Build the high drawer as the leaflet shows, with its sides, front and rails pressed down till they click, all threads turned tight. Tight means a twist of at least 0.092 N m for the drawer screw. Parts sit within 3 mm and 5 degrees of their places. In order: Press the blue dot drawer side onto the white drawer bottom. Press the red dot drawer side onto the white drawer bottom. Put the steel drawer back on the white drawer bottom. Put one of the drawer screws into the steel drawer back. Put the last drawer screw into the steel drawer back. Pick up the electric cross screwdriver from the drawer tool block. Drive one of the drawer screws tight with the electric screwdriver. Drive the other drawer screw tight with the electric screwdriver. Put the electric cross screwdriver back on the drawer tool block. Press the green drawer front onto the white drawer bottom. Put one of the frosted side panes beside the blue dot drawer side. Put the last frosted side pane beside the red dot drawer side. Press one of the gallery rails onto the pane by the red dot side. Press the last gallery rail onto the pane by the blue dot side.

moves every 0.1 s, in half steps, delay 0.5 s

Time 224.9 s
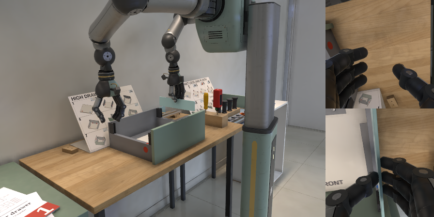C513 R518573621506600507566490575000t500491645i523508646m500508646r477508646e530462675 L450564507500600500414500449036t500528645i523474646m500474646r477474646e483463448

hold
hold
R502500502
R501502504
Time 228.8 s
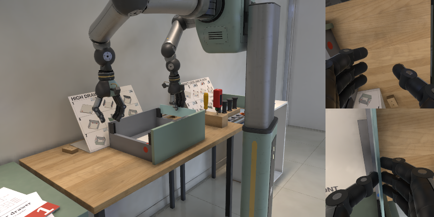C513 R519585621508599508565489575000t500492644i523507646m500507646r477507646e529470672 L450564507500600500414500449036t500528645i523474646m500474646r477474646e483464448

R504510499
R502508500
R502508502
R502510502
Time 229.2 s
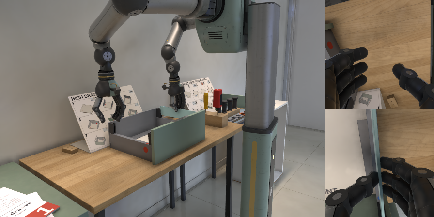C513 R519587621508599508565489575000t500492644i523507646m500507646r477507646e529471672 L450564507500600500414500449036t500528645i523474646m500474646r477474646e483464448

R502510502
R504508499
R502498502
R504498501t500524486m500483492r500486493
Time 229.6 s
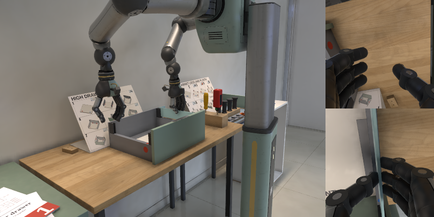C513 R519589621508599508565489575000t500492644i523507646m500507646r477507646e529473672 L450564507500600500414500449036t500528645i523474646m500474646r477474646e483464448

hold
hold
hold
hold
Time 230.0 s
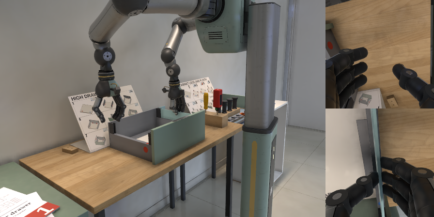C513 R519591621508599508565489575000t500492644i523507646m500507646r477507646e529474672 L450564507500600500414500449036t500528645i523474646m500474646r477474646e483464448

Rt500522488i500488495m500485493r500487494
Rt500510496i500495498m500493497r500494498
Rt500499500i500500501m500500501r500501500
Ri500501500m500501500
hold
Rt500500499i500501499m500501499r500501499
Rt500499499i500502499m500502499r500502499
Rt500494500i500506500m500506500r500506500
Rt500492500i500507500m500507500r500506500
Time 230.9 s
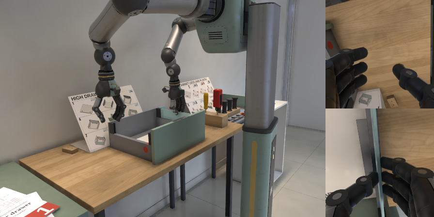C513 R519591621508599508565489575002t500489645i523509647m500509647r477509647e529474672 L450564507500600500414500449036t500528645i523474646m500474646r477474646e483464448

Ri500505501r500505501
Rt500496500m500503500
Rt500499500
hold
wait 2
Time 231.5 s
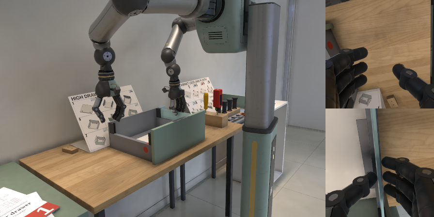C513 R519591621508599508565489575012t500485645i523514646m500514646r477514646e529474672 L450564507500600500414500449036t500528645i523474646m500474646r477474646e483464448

hold
R502472502i500499500
R502446502t500503499i500498499m500499500r500498499
R502436502t500501500i500499500r500499500
R504440501t500502500i500498500
R502464500t500504498i500497499m500498499r500498499
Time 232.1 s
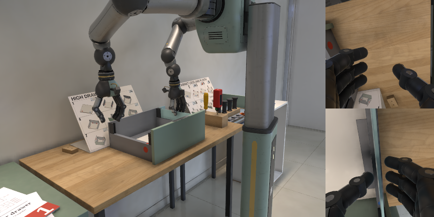C513 R519591621508599508565489575016t500482645i523516647m500516646r477516647e529474672 L450564507500600500414500449036t500528645i523474646m500474646r477474646e483464448

R502488500t500500501i500501500m500500501r500501500
Ri500501500r500501500
Rt500498501
B500501501
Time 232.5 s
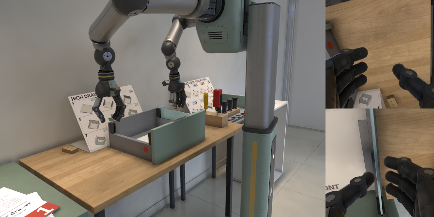C513 R519579621507599508565489575014t500483644i523515647m500515646r477515646e530465674 L450564507500600500414500449036t500528645i523474646m500474646r477474646e483464448

Rm500500499 B502508511
B505522528
B508535544
B509543553
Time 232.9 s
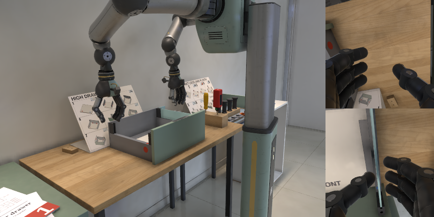C513 R519577621508599508565489575014t500484645i523514646m500515647r477515646e530465674 L450564507500600500414500449036t500528645i523474646m500474646r477474646e483464448

R494498487 B509544554
B508537545
B505523529
B502509513
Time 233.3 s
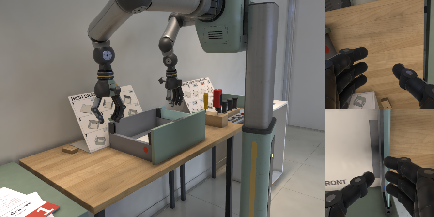C513 R510577611507599508560490580014t500483645i523515646m500515646r477515646e515465663 L449563492499600499418499443036t500528645i523474646m500474646r477474646e486464435

R512500520498500502500
hold
R498500500
hold
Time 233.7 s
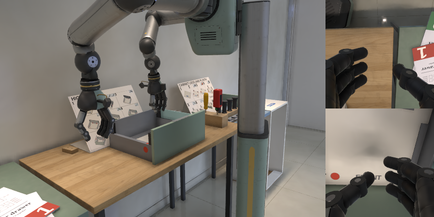C513 R491577584506599510548488587015t500483645i523515646m500515646r477515646e491464641 L447565458500600501426501432036t500528645i523474646m500474646r477474646e493464410

hold
hold
hold
hold
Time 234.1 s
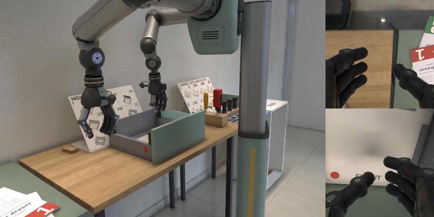C513 R493577589505599509548490587015t500483645i523515646m500515646r477515646e492465641 L449563462500600499426499433036t500528645i523474646m500474646r477474646e493464411

hold
R514502528500536500500
R524506550500572500500
R533508562500586502500
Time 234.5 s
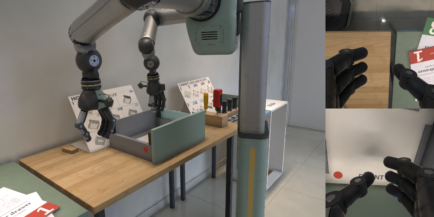C513 R492577586506599510548489587015t500483645i523515646m500515646r477515646e491465640 L448564459500600500427500432036t500528645i523474646m500474646r477474646e493464410

R533506564498584502500
R535506566498586500500
R533506564500586500500e571506573
R531508564500586500500e575500567
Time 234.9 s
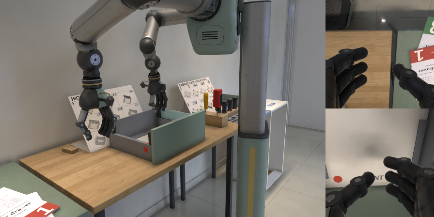C513 R494578592508599508569489571015t500483645i523515646m500515646r477515646e495466648 L448564460500600500426500432036t500528645i523474646m500474646r477474646e493464410

R529506562500584502500
R529506564500584500500
R525508566500586500500
R519508568500586500500
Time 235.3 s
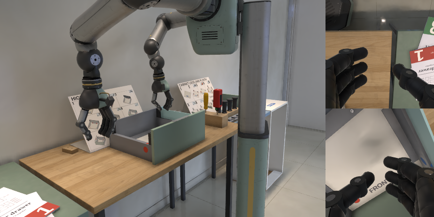C513 R502580606510599501598490514015t500483645i523515646m500515646r477515646e510469665 L448564461500600500426500432036t500528645i523474646m500474646r477474646e493464410

R515508572500586502500
R509506570500584502500e584496529 L502498500
R505506570500586500500e572492521
R501506570500584500500
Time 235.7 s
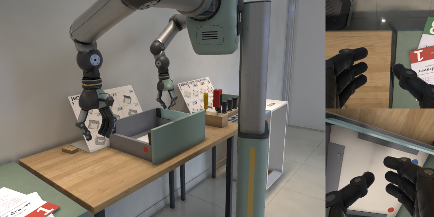C513 R507581619509600495588490453015t500483645i523515646m500515646r477515646e530470678 L448564460500600500426500432036t500528645i523474646m500474646r477474646e493464410

R501506572500586500500
R503508572502586500500
R501508570502584500500
R499506572500584500500
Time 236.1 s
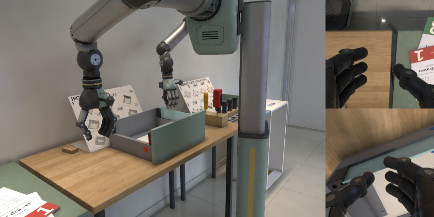C513 R509583634504600491541491409015t500483645i523515646m500515646r477515646e549469685 L448564460500600500426500432036t500528645i523474646m500474646r477474646e493464410

R495506572500584500500
R489506574500586500500e518494502
R481506574502584500500
R475506576502584500500
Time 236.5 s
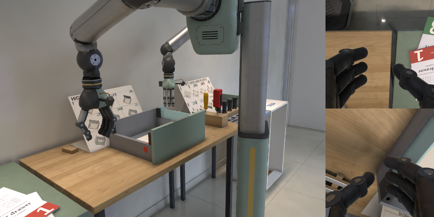C513 R509585650498600492477492403015t500483645i523515646m500515646r477515646e562469687 L448564460500600500426500432036t500528645i523474646m500474646r477474646e493464410

R473506578500584500500
R473506578500584500500
R471506578500586500500
R471506578500586500500
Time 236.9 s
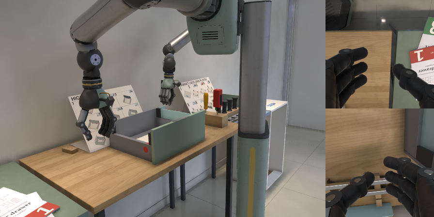C513 R506586667494600495423492437015t500483645i523515646m500515646r477515646e567469687 L448564460500600500426500432036t500528645i523474646m500474646r477474646e493464410

R469506580500586500500e456508496
R469506580500584498500
R463506578502578500500
R453514572502556500500
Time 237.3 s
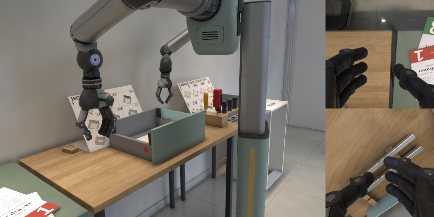C513 R499588684493600500400493496015t500483645i523515646m500515646r477515646e564470687 L448564460500600500426500432036t500528645i523474646m500474646r477474646e493464410

R445518565500528500500
R456514544500512500500
R478506522
hold
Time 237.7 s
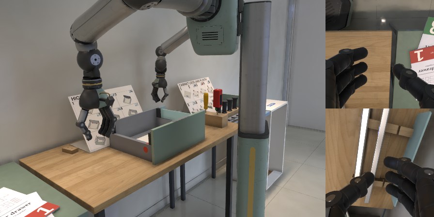C513 R492590702495600504417493555015t500483645i523515646m500515646r477515646e554473686 L448564460500600500426500432036t500528645i523474646m500474646r477474646e493464410

hold
R504496500
hold
R500504500
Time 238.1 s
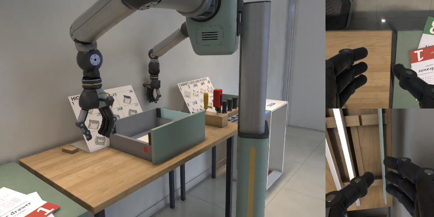C513 R483593712496600504425494566015t500483645i523515646m500515646r477515646e541478682 L448564461500600500426500432036t500528645i523474646m500474646r477474646e494464410

R498528504500502500500
R498552510
R500554510
R502544504
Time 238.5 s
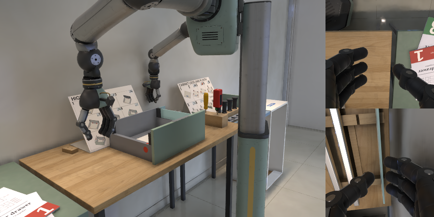C513 R483593713495600505425493566015t500483645i523515646m500515646r477515646e541478682 L448564460500600500426500432036t500528645i523474646m500474646r477474646e494464410

R500540502
R500536500500500502500m500501501
R500522500
R500506500
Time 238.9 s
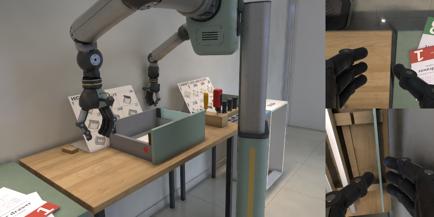C513 R482602714496600505426494567014t500483645i523515646m500515646r477515646e537484678 L448564460500600500426500432036t500528645i523474646m500474646r477474646e494464410

hold
Rr500501501
Rt500502500i500499500m500498500r500499501
Rt500505500i500496500m500494500r500496500
